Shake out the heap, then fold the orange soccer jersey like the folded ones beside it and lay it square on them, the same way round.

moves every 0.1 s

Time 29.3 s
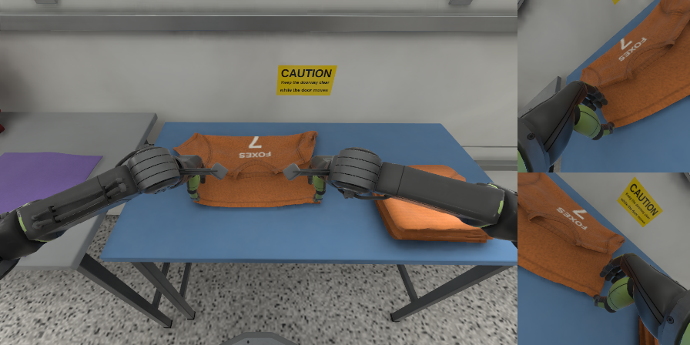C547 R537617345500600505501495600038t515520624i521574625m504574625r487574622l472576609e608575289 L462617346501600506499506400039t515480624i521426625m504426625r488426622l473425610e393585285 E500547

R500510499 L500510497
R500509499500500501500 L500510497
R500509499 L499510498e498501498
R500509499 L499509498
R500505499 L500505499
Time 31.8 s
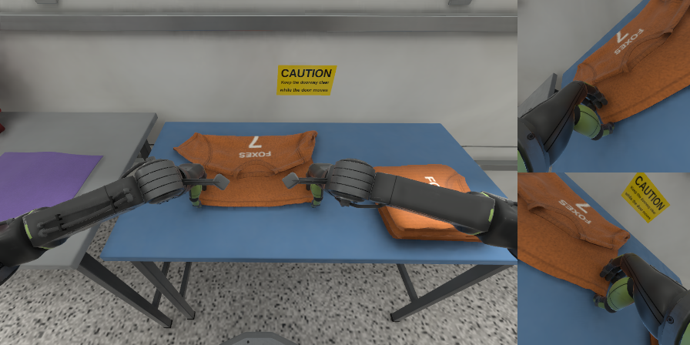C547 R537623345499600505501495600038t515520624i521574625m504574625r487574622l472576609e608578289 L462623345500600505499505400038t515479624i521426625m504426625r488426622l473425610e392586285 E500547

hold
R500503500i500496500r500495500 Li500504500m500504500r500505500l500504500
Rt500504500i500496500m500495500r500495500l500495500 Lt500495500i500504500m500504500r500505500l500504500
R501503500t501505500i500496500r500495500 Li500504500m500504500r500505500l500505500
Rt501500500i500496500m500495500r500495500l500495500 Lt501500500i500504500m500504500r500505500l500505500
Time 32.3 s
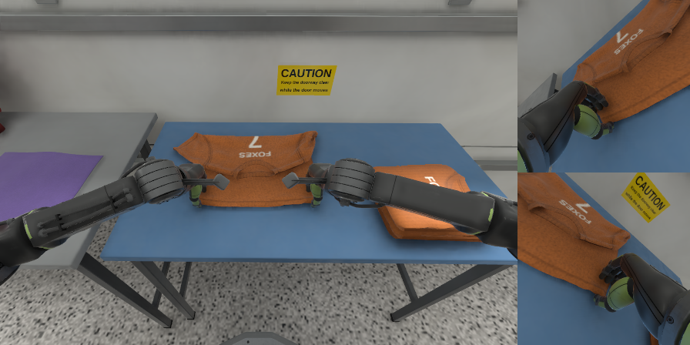C547 R537623345499600505501495600030t515522624i521568625m504566625r487566622l473568609e608578289 L462623345500600505499505400031t515478624i521433625m504432625r488434622l472431610e392586285 E500547

Ri500496500m500495500r500495500l500495500 Li500504500m500504500r500505500l500506500
Ri500496500m500495500r500495500l500495500 Li500504500m500504500r500505500l500506500
Ri500495500m500495500r500495500l500494500 L500502500i500505500m500504500r500505500l500506500
Ri500495500m500495500r500495500l500494500 Li500505500m500504500r500505500l500506500
Ri500495500m500495500r500495500l500494500 Li500505500m500504500r500505500l500506500
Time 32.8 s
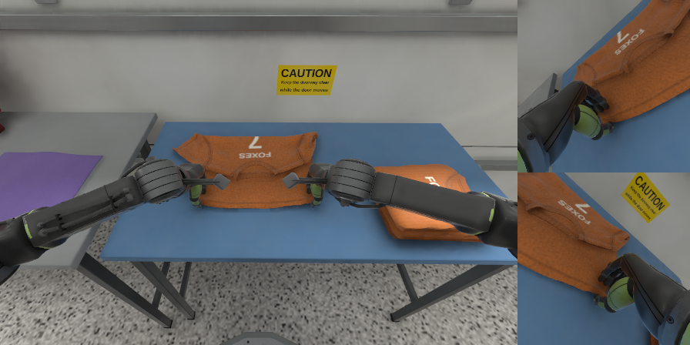C547 R537623345499600505501495600024t515521624i521561625m504559625r487558622l472560610e608578289 L462623345500600505499505400025t515479624i521439625m504438625r488442622l472440610e392586285 E500547

Ri500495500m500495500r500495500l500494500 L500503499i500505500m500504500r500506500l500506500
Ri500495500m500495500r500495500l500494500 Li500505500m500505500r500506500l500506500
Ri500495500m500495500r500495500l500494500 Li500506500m500505500r500506500l500506500
Ri500495500m500495500r500495500l500494500 Li500506500m500505500r500506500l501506499
Ri500494500m500495500r500495500 Li500506499m500505500
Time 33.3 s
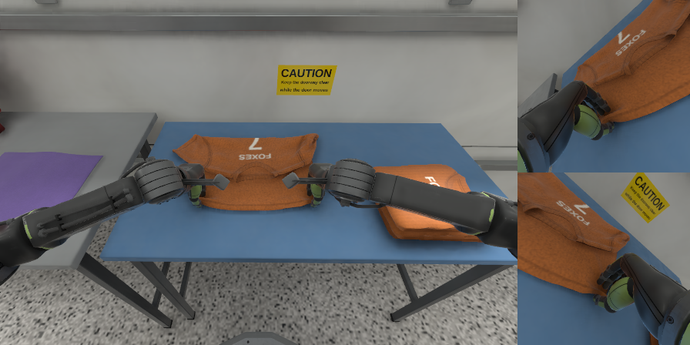C547 R537623345499600505501495600017t515521624i521554626m504552625r487550622l472551610e608578289 L462623345500600506499506400018t515479624i521446626m504445625r487450622l472449610e392586284 E500547

R500503499i500494499m500495500 Li500507499m500505500
Ri500494498m500496500 Lm500505500
Rt501519496i499492497m500497498 Lm500505500
Rt503534490i498487494m501494496 L500502500t500494500i500499500m499500500
Rt505543483i498483491m501492495 Lt501479496i499506498m500503498
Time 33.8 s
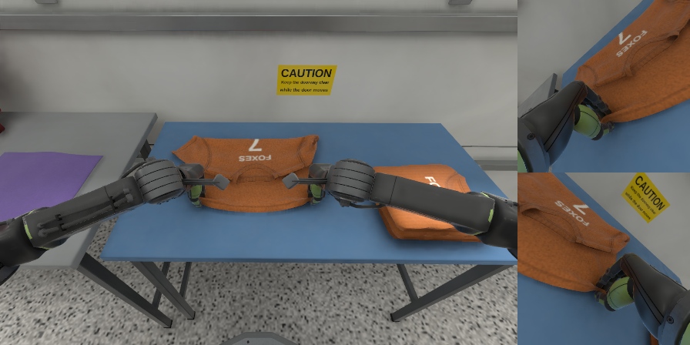C547 R537624345499600505501495600001t516530623i521546624m504546624r487547622l472548610e608578288 L462623345500600505499505400012t515479624i521453624m504451625r488453622l473451609e392586284 E500547

R500502499i497483491m501491496 L500503499t503465489i498514494m501507496
R500503499t503537483m500490495 Lt505459483i498520490m501510495
Rt504537483i497480489 Li497521489m501511495
Rt504538482 Lt504464483m501511495
L500503499t505463482m502511495
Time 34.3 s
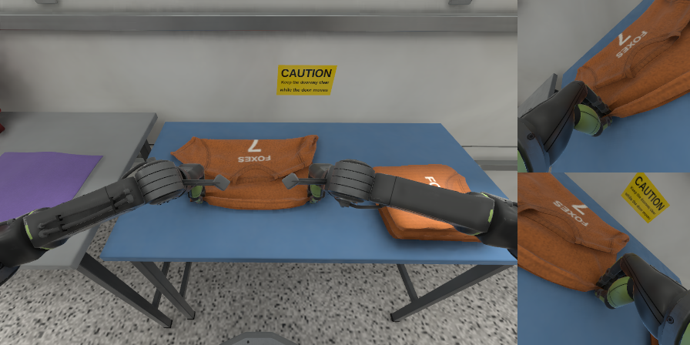C547 R537624345499600505501495600000t516532624i521547625m504546624r487547622l472548610e608578288 L462623345500600506499506400000t515467623i521453624m503453624r488453622l473451609e392586284 E500547

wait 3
L500504499
hold
L500503499
hold
Lt504463482
R500504499
hold
hold
R501503499
L500504499
hold
hold
R500504499 L500503499
hold
Lt504463482
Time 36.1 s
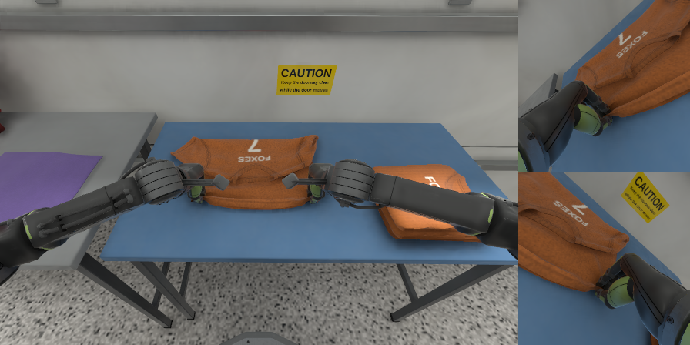C547 R537624346499600505501495600000t516532624i521547625m504546624r487547622l472548610e608578289 L462623345500600506499506400000t516467623i521452625m505454625r488453622l473451609e392586284 E500547

R500503499
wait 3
R500495500 L501496501
R500486502 L501487503500500500500
R500479504501500499500 L500479504501500500500
R500476503502500499500 L500475504t504463482
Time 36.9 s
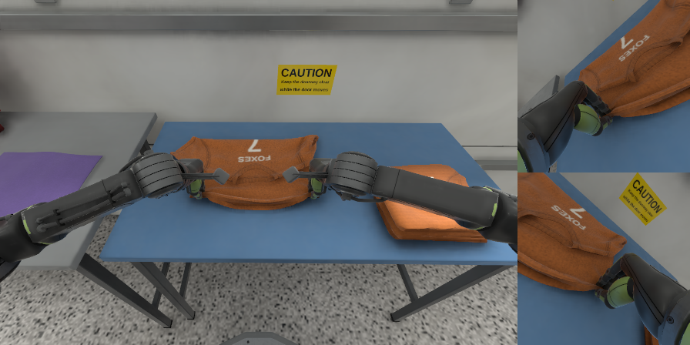C547 R537619346500600505501495600000t516532624i521547625m504546624r487547622l472548610e608575289 L462619346500600506499506400000t516467624i521452625m505453625r488453622l473451609e393585285 E500547

R500472503502500500500 L501473504502500500500
R500471503502500500500 L501472504502500500500
R500470504503500500500 L500470505502500500500
R500469505503500500500 L500469506502501500500
R500466506503500500500 L500466506503501500500e502483509
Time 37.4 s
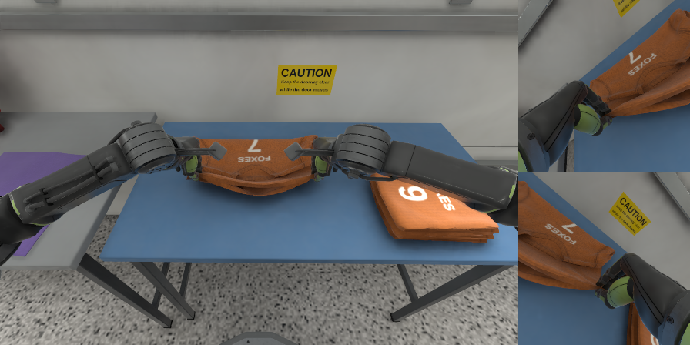C547 R537604349500600510501490600000t516532624i521547625m504546624r487547622l472548610e608569292 L462604349500600509499509400000t516467624i521452625m505453625r488453622l473451609e394579290 E500547

R500462506504499500500 L500463507505500500500
R500458507506499500500 L500459508506501500500
R500455508507499500500t504538482 L501455508507502500500
R500452508508498500500 L500452508508502500500
R500450508509497500500 L499450509509502500500
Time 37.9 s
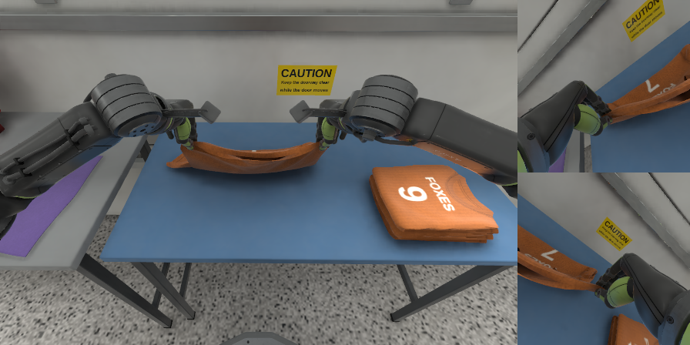C547 R537581354500598521499479598000t516533624i521548625m504546625r487547622l472548610e607560294 L462581354500598521497521402000t516467624i521452625m505453625r488453622l473451609e395570294 E500547

R501449509510498500500 L500448509510502499500
R501449509511498501500 L500449508511503499500e501479505
R500450508511497501500 L500449507511503499500
R500451507510497501500 L499451507511502499500
R500453506510498501500 L500454506510502499500t504463482
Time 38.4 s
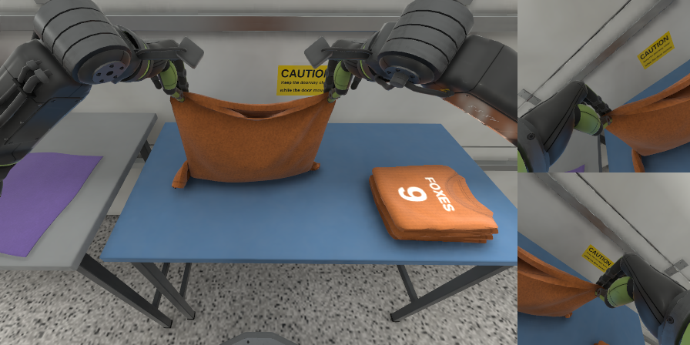C547 R537557359498593537494463593000t516533624i521548625m504546625r487547622l472548610e607550295 L462557359503593537493537408000t516466623i521452625m505453626r488453622l473451609e396560298 E500547

R500456505510499501500 L500456505509502500500
R500459503509499500500 L500459504509501500500
R500461503508498500500 L500461503509501499500
R501463503508498501500 L499462502508501499500
R501464502508499501500 L499463502508501499500e502484501
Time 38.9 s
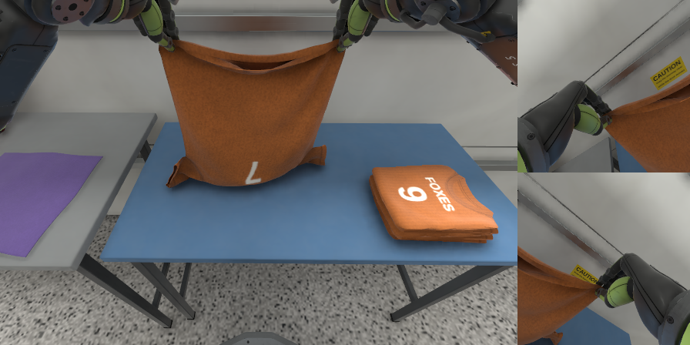C547 R537532363495585553492447584000t516533624i521548625m504546625r487547622l472548610e605542296 L462532363505585553491553416000t516466624i522451625m505453626r488453622l473451609e399552300 E500547

R500464502508499501500 L500465502508501499500
R500464502508499501500 L499465502508501499500
R500466502507499501500 L499466502507501499500
R500467501507499501500 L500466502508501499500
R500468501508499501500 L500467501508501499500
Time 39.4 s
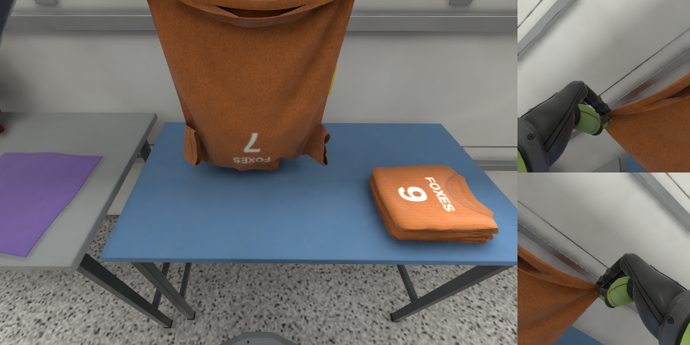C547 R537513365493577564491436576000t516534624i521549625m504547625r487547622l472548610e603536296 L462513365508576564490565424000t516466624i522451625m505453626r488453622l473451609e401544301 E500547

R500468501508499501500 L500469501507501499500
R500469500507499501500e494493502 L500470500507501499500
R500470499507499501500e494494502 L500470500508501499500
R501473499507500501500 L499471499508501499500
R501474499507500501500 L499474499507501499500
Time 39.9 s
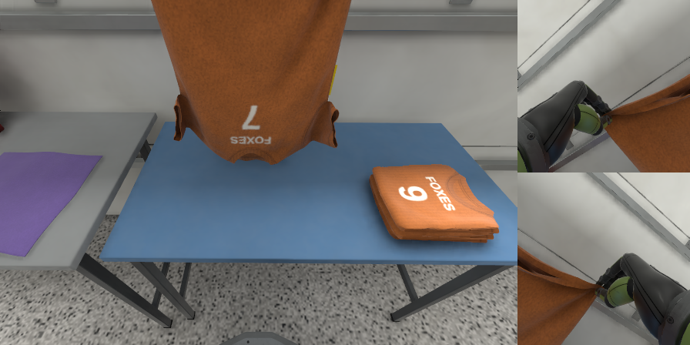C547 R537497366491567573491426567000t516534624i521549625m504547625r487547622l472548610e600531296 L462497367510567574490574434000t516466624i522451625m505452626r488453622l473451609e404539301 E500547

R500484499 L500484498
R500494499502500500500
R500499499
hold
hold
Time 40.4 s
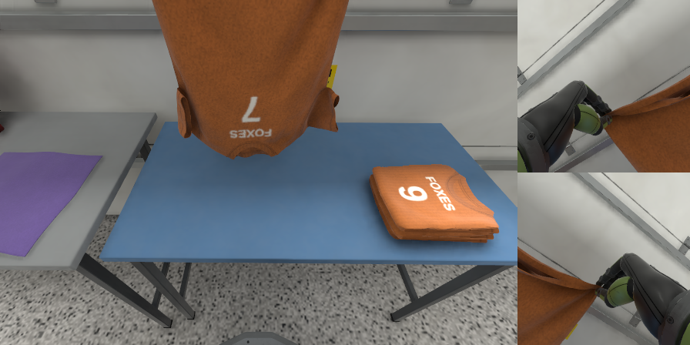C547 R537493366490564576491424564000t516534624i521549625m504547625r487547622l472548610e600530296 L462493367511565576490576436000t516466624i522451625m505452626r488453622l473451609e404537302 E500547

hold
R500499498
R500499498 L500499498
R500499498
hold
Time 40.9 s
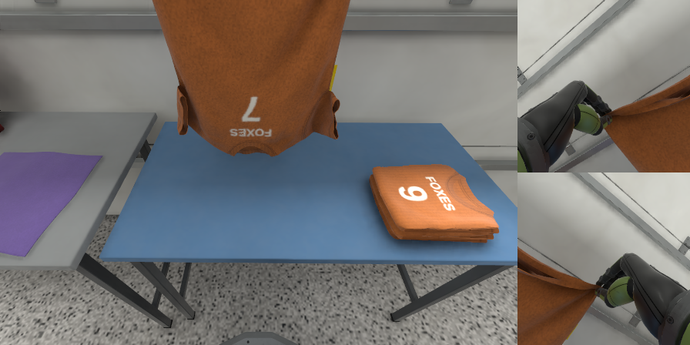C547 R537493366490564576491424564000t516534624i521549625m504547625r487547622l472548610e600530296 L462493366511564576490576436000t516466624i522451625m505452626r488453622l473451609e404537302 E500547

hold
hold
hold
hold
hold
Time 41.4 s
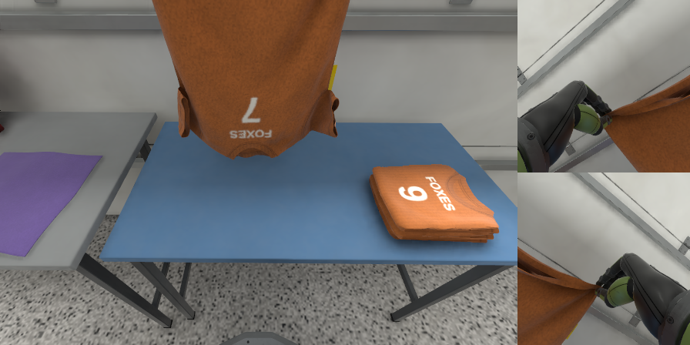C547 R537493366490564576492424564000t516534624i521549625m504547625r487547622l472548610e600530296 L462493366511564576490576436000t516466624i522451625m505452626r488453622l473451609e404537302 E500547

hold
hold
hold
hold
hold
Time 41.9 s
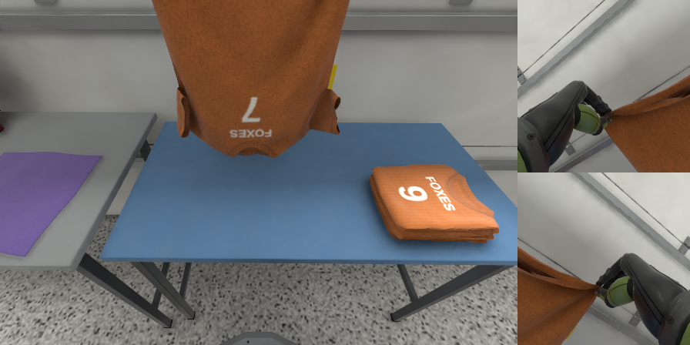C547 R537493366490564576492424564000t516534624i521549625m504547625r487547622l472548610e600530296 L462493366511564576490576436000t516466624i522451625m505452626r488453622l473451609e404537302 E500547

hold
hold
hold
hold
hold
hold
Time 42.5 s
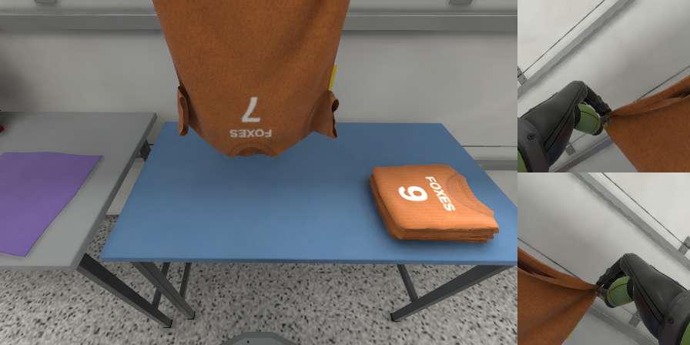C547 R537493366490564576492424564000t516534624i521549625m504547625r487547622l472548610e600530296 L462493366511564576490576436000t516466623i522451625m505452626r488453622l473451609e404537302 E500547

R502461515505500500500 L498462515505500500500e512479502
R503425531510500500500 L496426531510500500500e528459504
R502436525509500500500 L496436525509500500500
R501475509504500500500 L498474509
R501519486497500500500 L500519486497499500500
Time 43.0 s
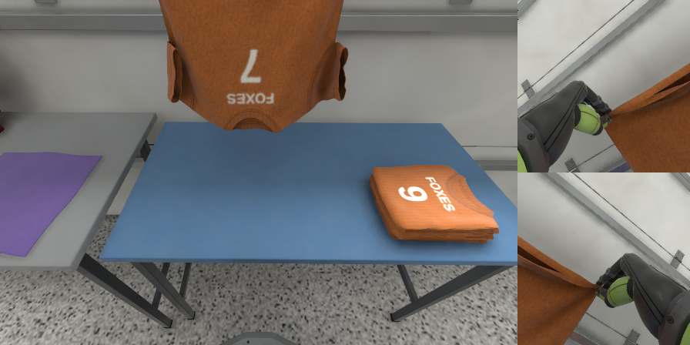C547 R538471376490557581491418557000t517534624i521549625m504547625r487547622l472548610e590520298 L461471376511557581490582444000t516466623i522451625m506452626r488453622l473452609e413525302 E500547

R500559464489500501500 L501559464489500500500
R501582452484500500500 L500582452484500500500e465538491
R500549471490500500500 L500548471490500500500
R500479510503500500500 L499478510503500500500
R499428540513500500500 L500427539513500500500
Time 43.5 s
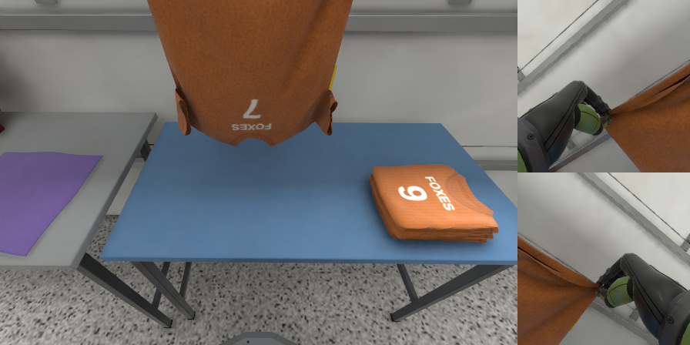C547 R538494363490568573492427567000t516534624i521549625m504547625r487547622l472548610e599528296 L461494363511568573490573433000t516466624i522451625m506452626r488453622l473452609e404534301 E500547

R500427541513500499500 L500428541513500500500
R500458522508500499500 L500459522508500500500
R500500495501500500500 L499500496501499500500
R500544470493500501500e522523498 L500543471493499500500e476523496
R501574456486500501500e533534494 L500575456486500500500e465535492
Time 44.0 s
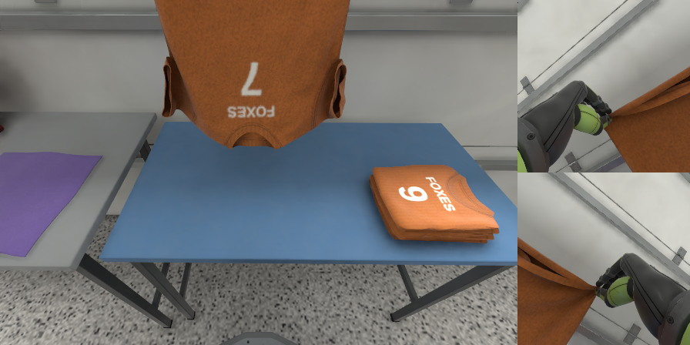C547 R538480370490561578492421561000t516534624i521549625m504547625r487547622l472548610e595524297 L461480371511561578491579440000t516465623i522451625m506452626r488453622l473452609e409530302 E500547

R501574456486500500500e530530491 L500575455486500500500e469534490
R500531472496500499500 L500531471496500500500
R500488488506500500500 L500488489505500500500
R500480496506500500500 L500480497506500500500
R500492499 L500492499
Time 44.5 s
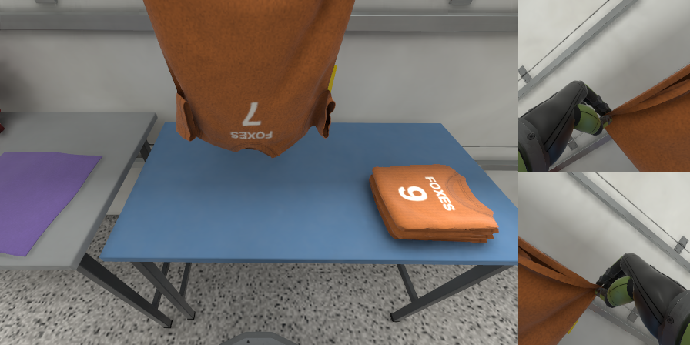C547 R538493358490564576492423564000t516534624i521549625m504547625r487547622l472548610e603530294 L461493359511564576491576436000t516465623i522451625m506452626r488453622l473452609e401537300 E500547

hold
hold
hold
hold
hold
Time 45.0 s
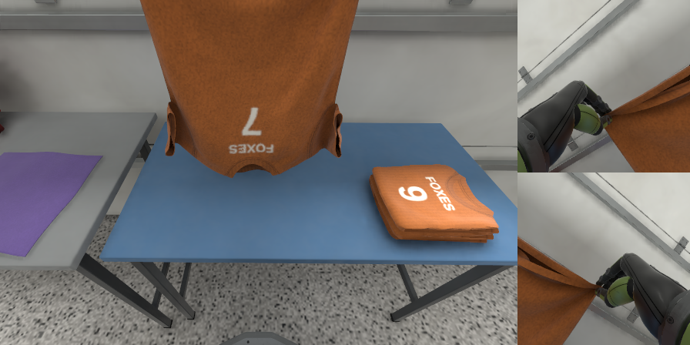C547 R538493358490564576492424564000t516534624i521549625m504547625r487547622l472548610e602530294 L461493359511564576491577436000t516465623i522451625m506452626r488453622l473452609e401537300 E500547

hold
hold
hold
hold
hold
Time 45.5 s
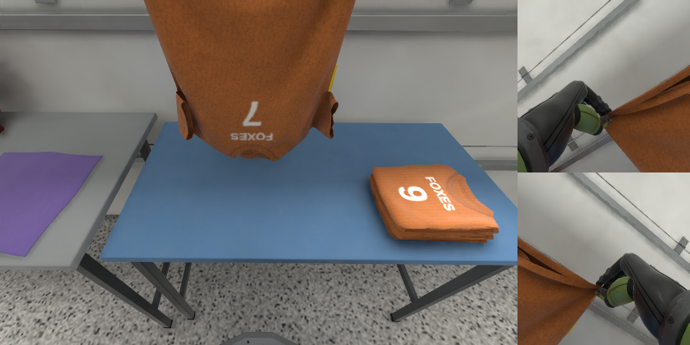C547 R538493358490564576492424564000t516534624i521549625m504547625r487547622l472548610e602530294 L461493359511564576491577436000t516465623i522451625m506452626r488453622l473452609e401537300 E500547

hold
hold
hold
hold
hold
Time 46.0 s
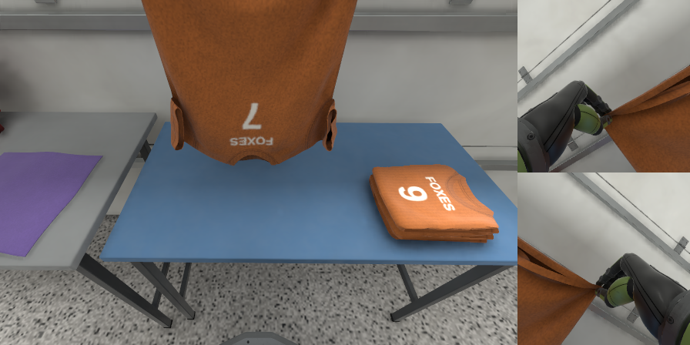C547 R538493358490564576492424564000t516534624i521549625m504547625r487547622l472548610e602530294 L461493359511564576491577436000t516465623i522451625m506452626r488453622l473452609e401537300 E500547

hold
hold
hold
hold
hold
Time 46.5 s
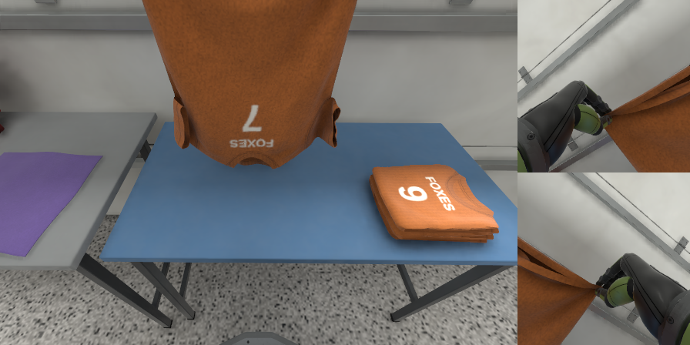C547 R538493358490564576492424564000t516534624i521549625m504547625r487547622l472548610e602530294 L461493359511564576491577436000t516465623i522451625m506452626r488453622l473452609e401537300 E500547

hold
hold
hold
hold
hold
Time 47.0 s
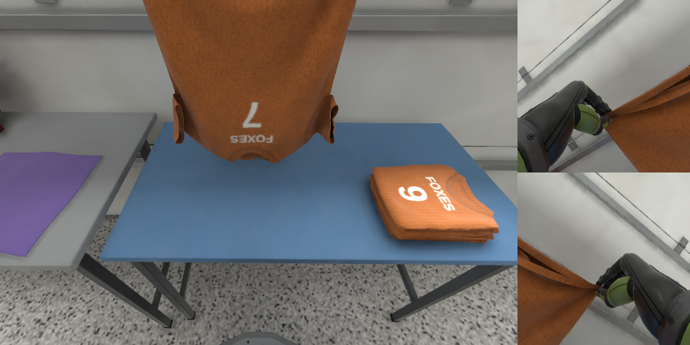C547 R538493358490564576492424564000t516534624i521549625m504547625r487547622l472548610e602530294 L461493359511564576491577436000t516465623i522451625m506452626r488453622l473452609e401537300 E500547

hold
hold
hold
hold
hold
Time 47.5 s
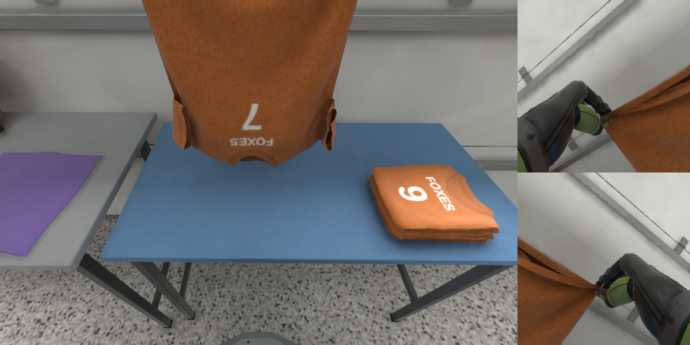C547 R538493358490564576492424564000t516534624i521549625m504547625r487547622l472548610e602530294 L461493359511564576491577436000t516465623i522451625m506452626r488453622l473452609e401537300 E500547

hold
hold
hold
hold
hold
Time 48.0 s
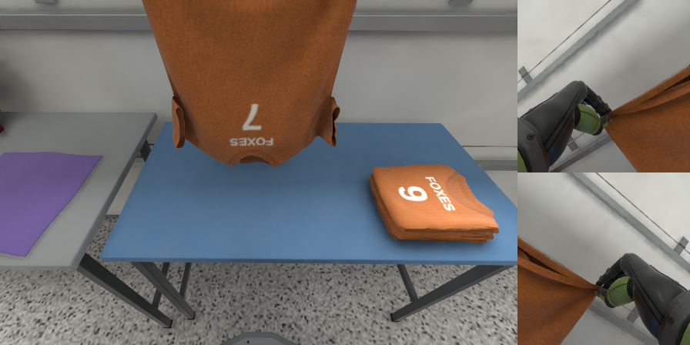C547 R538493358490564576492424564000t516534624i521549625m504547625r487547622l472548610e602530294 L461493359511564576491577436000t516465623i522451625m506452626r488453622l473452609e401537300 E500547

hold
hold
hold
hold
hold
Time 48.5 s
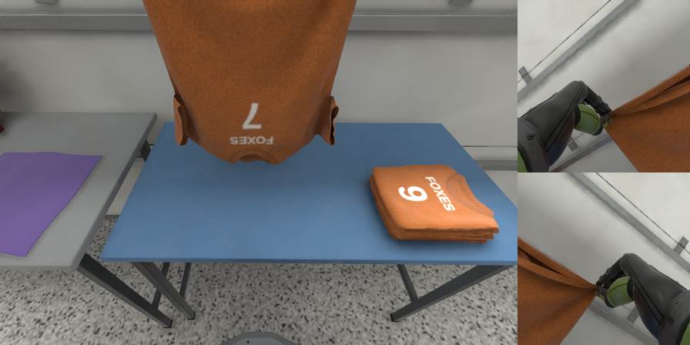C547 R538493358490564576492424564000t516534624i521549625m504547625r487547622l472548610e602530294 L461493359511564576491577436000t516465623i522451625m506452626r488453622l473452609e401537300 E500547

hold
hold
hold
hold
hold
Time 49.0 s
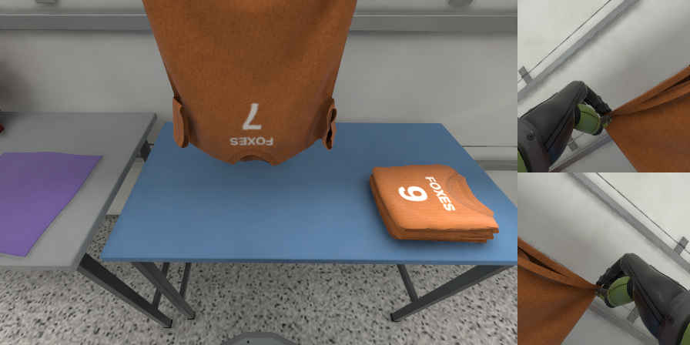C547 R538493358490564576492424564000t516534624i521549625m504547625r487547622l472548610e602530294 L461493359511564576491577436000t516465623i522451625m506452626r488453622l473452609e401537300 E500547

hold
hold
hold
R499499520501500500500 L499499520501500500500
R499499542502500500500 L499500542502500500500
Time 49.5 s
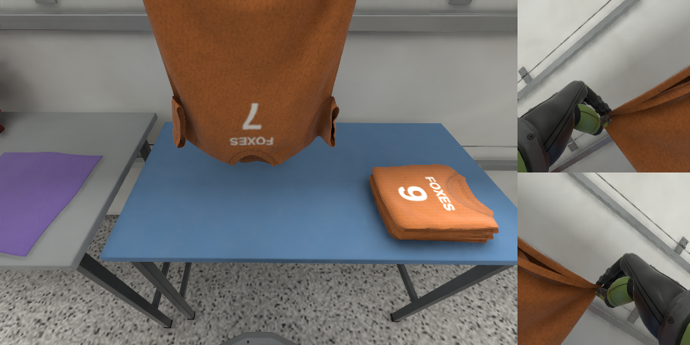C547 R538493362490564576492423563000t516534624i521549625m504547625r487547622l472548610e601530296 L461493362511564576491577437000t516465623i522451625m506452626r488453622l473452609e402537301 E500547

R499501552502500501500 L499502552502500500500
R499501549503500501500 L499502549503500500500
R499501543 L499501543
R499500539503500500500 L499500539503500500500e513500507
R499500537503500500500 L499500537
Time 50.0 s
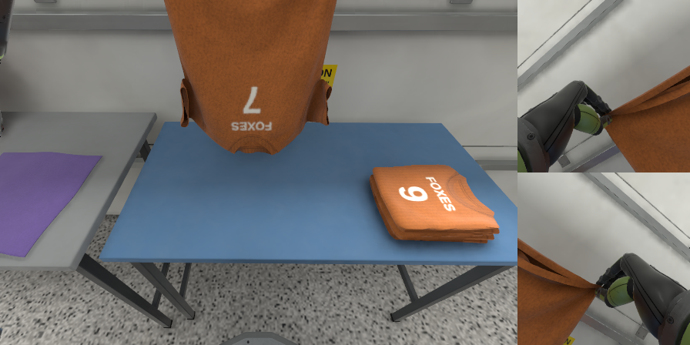C547 R538494387490562578492421561000t516534624i521549625m504547625r487547622l472548610e593532301 L461494388511562578491579439000t516465623i522451625m506452626r488453622l473452609e410539305 E500547

R499501537503500500500 L498501537503500500500
R499502535 L499502535
R500503532502500501500 L500504533502500499500
R500502529 L500503529
R500503527502500500500 L499503527502500500500
